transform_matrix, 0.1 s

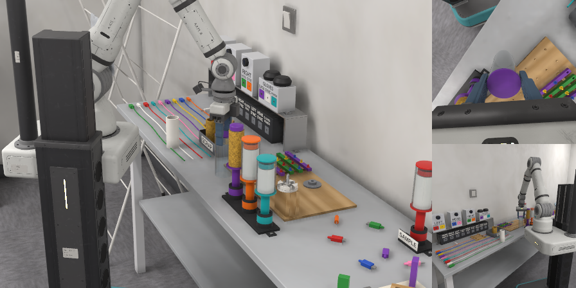R 60 -408 149, 1 0 -100, 97 -23 0, 52. Base. Camera -1940 -694 919, 92 14 -36, 15 -99 0
matrix: 0.233 0.973 0.005 0.060 0.973 -0.233 0.005 -0.408 0.006 0.004 -1.000 0.149; gripper: 0.052
base: 0.000 0.000 0.000

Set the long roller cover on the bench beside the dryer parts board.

matrix: 0.232 0.973 0.007 0.060 0.973 -0.232 0.002 -0.408 0.004 0.007 -1.000 0.128; gripper: 0.050
